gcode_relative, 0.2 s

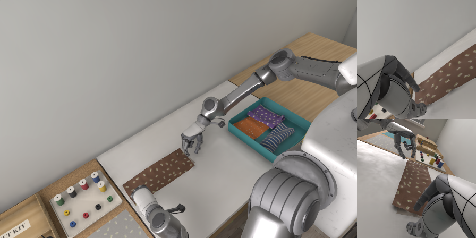R 561 73 829, -17 18 -97, 24 96 13, 14, tips 15 30 134, 16 72 135, 7 47 80, -11 44 71. L 511 373 835, 50 -1 -86, -86 0 -50, 14, tips 15 -29 134, 17 -72 135, 7 -47 80, -11 -43 71. Base. Camera -22 549 1783, 58 -41 -70, -62 -79 -5

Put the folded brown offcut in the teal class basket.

T1 G91 G1 X0.9 Y-5.3 Z9.1 A-0.3 B-0.4 C0.6 S13.2
T2 G91 G1 X-11.8 Y0.1 Z9.9 A0.1 B1.7 C0.0 S13.8
